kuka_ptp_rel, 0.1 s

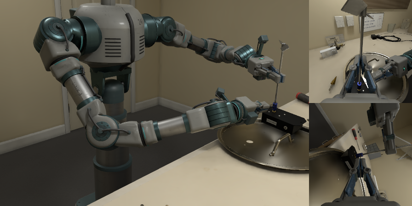R joints 45 1 -49 79 -87 39 -127, 515 232 80, 11 99 -9, 36 4 93, 1. L joints 9 70 -10 127 -139 20 25, 530 280 171, 87 -47 -14, -49 -87 -9, 3. Torso joints 336. Base. Camera 964 -669 414, -69 65 -33, 68 73 2

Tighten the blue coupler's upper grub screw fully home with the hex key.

R: PTP_REL {A1 0.73, A2 -0.84, A3 0.89, A4 -2.50, A5 2.37, A6 2.27, A7 -3.29}
R: GRIP(0.0)
L: GRIP(0.0)
